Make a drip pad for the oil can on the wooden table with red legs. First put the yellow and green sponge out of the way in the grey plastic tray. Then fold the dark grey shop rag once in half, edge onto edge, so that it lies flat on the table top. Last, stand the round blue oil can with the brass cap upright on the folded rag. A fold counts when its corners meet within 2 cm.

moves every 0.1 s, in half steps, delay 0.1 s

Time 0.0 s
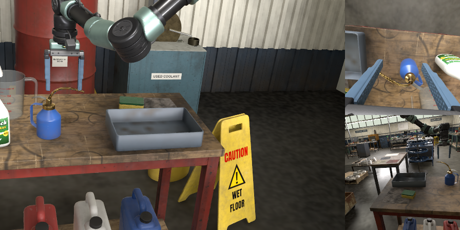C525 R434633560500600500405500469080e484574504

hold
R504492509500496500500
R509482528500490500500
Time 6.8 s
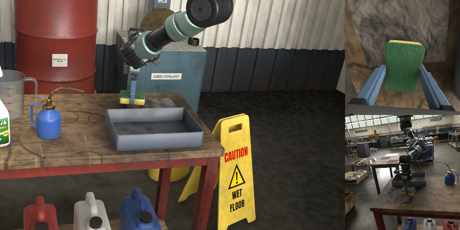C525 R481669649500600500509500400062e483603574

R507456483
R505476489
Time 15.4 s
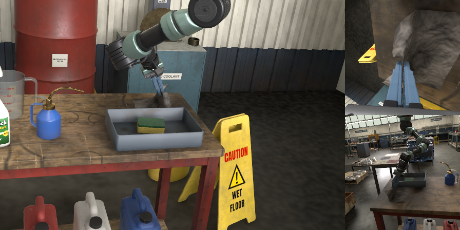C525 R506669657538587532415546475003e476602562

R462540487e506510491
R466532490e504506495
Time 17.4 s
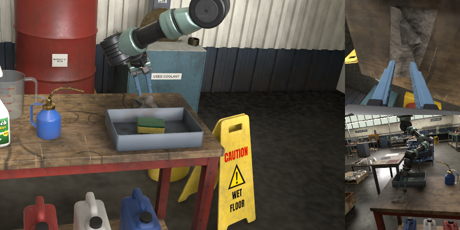C525 R492666653519594528407527473030e470595562

hold
hold
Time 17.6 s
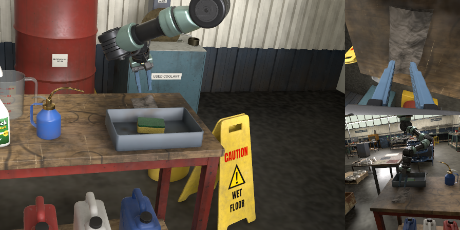C525 R492664653517595527407524473030e470594562

hold
R489492491497496500540
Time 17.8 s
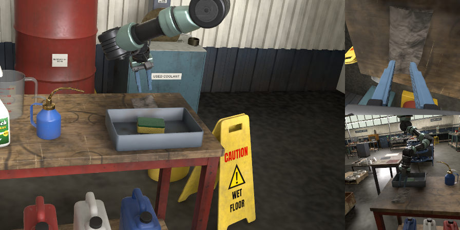C525 R492664653517595526407524473032e470594562

R476480476496490501500
R461466461496482501500
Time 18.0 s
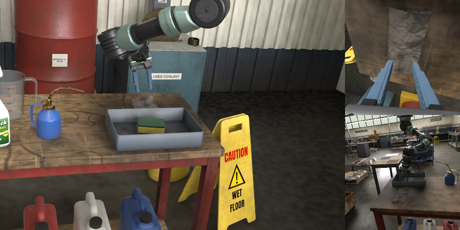C525 R489662651516595526408523469054e469593560

R449456448493478500500
R440450439490474500500
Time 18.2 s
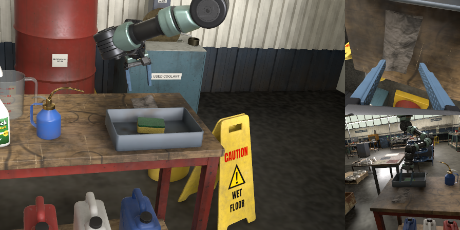C525 R484657645513596525411523461070e466592554

R437448437490472500500e477472446
R435450435490472500500e479470446
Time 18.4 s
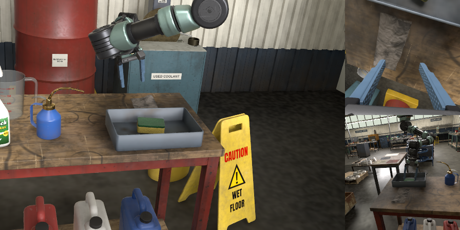C525 R477651638511597523416521450070e464589548

R434454434490474500500e483472448
R435458431490472500500e487476450
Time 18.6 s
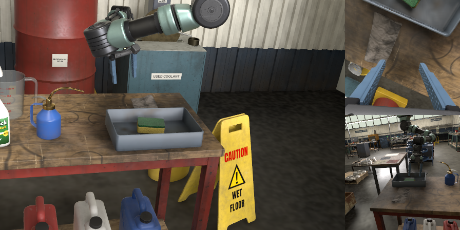C525 R469646631509598520421519441070e462586542

R432462430490472500500e489474449
R431466429490472500500
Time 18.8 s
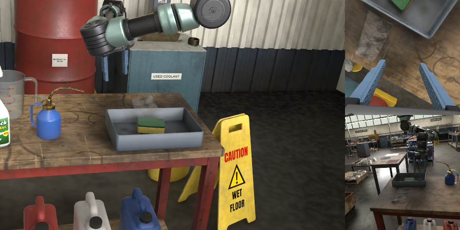C525 R462642623506598518428517432070e461583536

R430470427490472502500
R430474427490472502500
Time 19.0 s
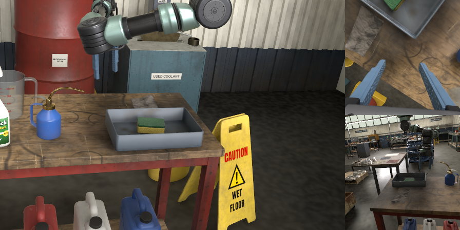C525 R454638615504599515436514424070e460581531

R428478428490474500500
R427482427490474500500e501480460
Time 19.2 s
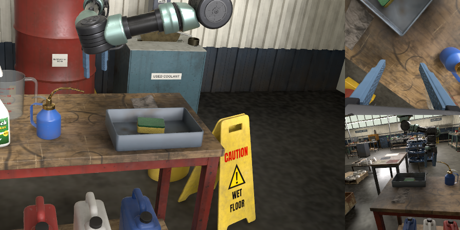C525 R446636607503599511444511418070e460579526

R429486426490472500500e501476463
R427490424491472501500e502478467
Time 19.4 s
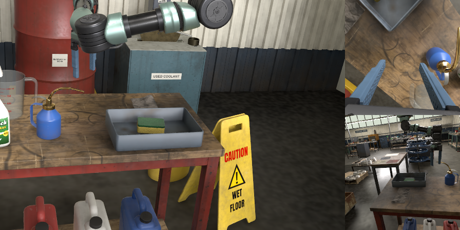C525 R436634597501600507456507411070e460576522

R429494426491474501500
R431496429491476501500
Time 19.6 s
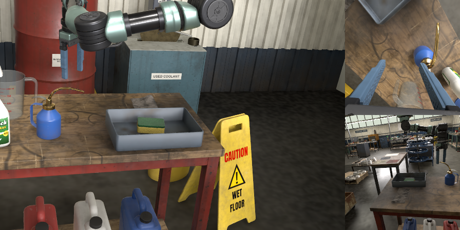C525 R430633590501600505463505407070e461575519

R438496436491478501500
R455496453493484500500
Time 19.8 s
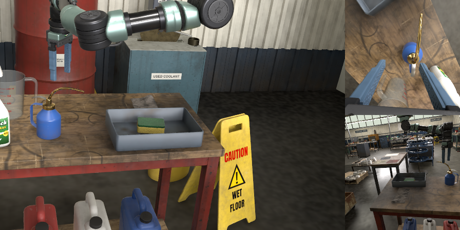C525 R423633583500600502471502404070e461574517

R469498470496490501500
R485498486498494501500
